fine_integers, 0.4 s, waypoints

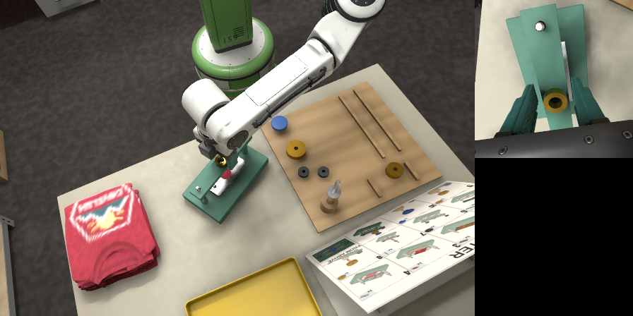R 733 -198 923, 0 0 -100, 79 61 0, 47. Base. Camera 1125 -199 1660, -46 4 -89, 28 95 -10
73311,-19849,92301,-13903,-28128,21,4674,0,0,0

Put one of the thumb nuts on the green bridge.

74777,-15153,95177,-10518,-29585,18,4674,11,7,0
